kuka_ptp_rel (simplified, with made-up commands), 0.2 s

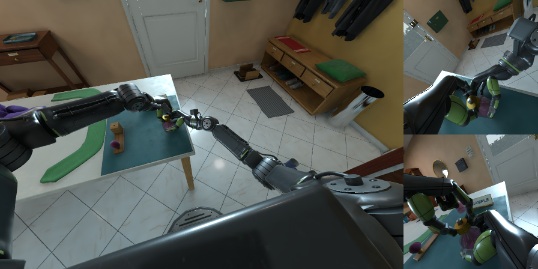R joints 26 15 -33 79 74 -31 21, 561 24 41, 0 91 -41, 100 3 7, 45, tips 16 15 124, 22 74 125, 4 76 125, -12 76 122, -28 71 109. L joints 83 26 -95 89 63 -49 35, 558 20 91, 1 1 -100, -80 60 -1, 25, tips 15 -28 124, 23 -68 126, 6 -67 125, -10 -42 56, -22 -42 51. Torso joints 412. Base. Camera 93 -20 568, 56 -16 -81, -28 -96 0

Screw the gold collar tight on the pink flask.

R: PTP_REL {A1 -0.01, A2 0.00, A3 -0.01, A4 0.02, A5 -0.05, A6 0.01, A7 0.04}
R: GRIP(30.5)
L: PTP_REL {A1 -0.64, A2 0.23, A3 1.49, A4 -5.17, A5 16.08, A6 3.37, A7 -27.59}
L: GRIP(9.5)
